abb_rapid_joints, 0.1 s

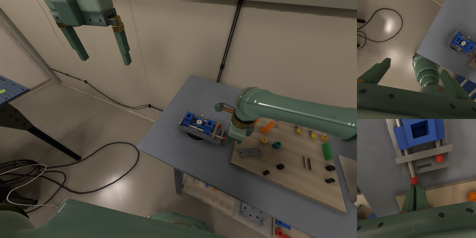R joints 87 36 -92 109 108 -101 30, 452 -137 58, 0 0 -100, 96 -26 0, 3. L joints 145 50 -112 104 161 -120 92, 444 259 358, 0 0 -100, 0 -100 0, 110. Torso joints 286. Base. Camera 162 14 514, 61 12 -78, 19 -98 0
T_ROB_R: MoveAbsJ [86.6,36.3,-92.2,108.6,108.0,-100.8,29.6], vmax, fine, tool0;
T_ROB_R: g_MoveTo 3.5;
T_ROB_L: MoveAbsJ [144.7,49.7,-111.5,103.9,161.4,-120.1,91.6], vmax, fine, tool0;
T_ROB_L: g_MoveTo 110.0;
Set_torso [285.8];
Set_base [0.0,0.0,0.0];

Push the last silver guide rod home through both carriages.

T_ROB_R: MoveAbsJ [86.6,35.2,-92.3,107.8,108.1,-100.8,29.8], vmax, fine, tool0;
T_ROB_R: g_MoveTo 6.7;
